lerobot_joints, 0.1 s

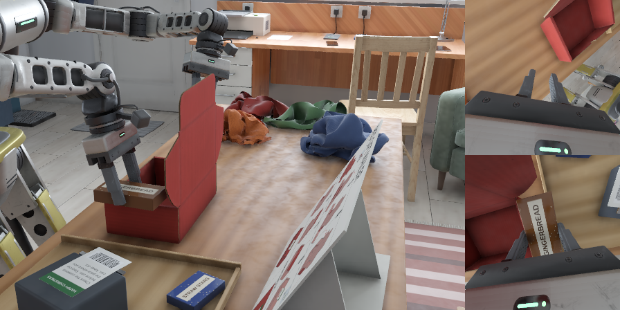R joints 94 69 -111 131 65 -75 83, 368 -271 120, 24 -8 -97, -29 -96 1, 57. L joints 75 40 -72 87 100 -85 -16, 475 128 177, -12 -41 -91, -86 -42 31, 30. Torso joints 418. Base. Camera 579 -1168 534, -2 93 -35, 100 2 1
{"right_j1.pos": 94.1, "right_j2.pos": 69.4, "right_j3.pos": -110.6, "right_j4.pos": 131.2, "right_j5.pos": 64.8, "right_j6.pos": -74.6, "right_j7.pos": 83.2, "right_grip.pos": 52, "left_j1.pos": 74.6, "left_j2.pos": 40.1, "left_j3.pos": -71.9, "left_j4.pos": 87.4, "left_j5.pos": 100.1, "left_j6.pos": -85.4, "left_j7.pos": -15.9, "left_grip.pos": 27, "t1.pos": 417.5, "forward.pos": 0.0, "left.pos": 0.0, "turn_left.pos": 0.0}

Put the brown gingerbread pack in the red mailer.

{"right_j1.pos": 94.6, "right_j2.pos": 57.5, "right_j3.pos": -110.4, "right_j4.pos": 128.6, "right_j5.pos": 66.1, "right_j6.pos": -75.6, "right_j7.pos": 91.6, "right_grip.pos": 43, "left_j1.pos": 74.7, "left_j2.pos": 40.1, "left_j3.pos": -71.8, "left_j4.pos": 87.4, "left_j5.pos": 100.1, "left_j6.pos": -85.5, "left_j7.pos": -15.9, "left_grip.pos": 27, "t1.pos": 416.6, "forward.pos": -0.1, "left.pos": -0.1, "turn_left.pos": 0.0}
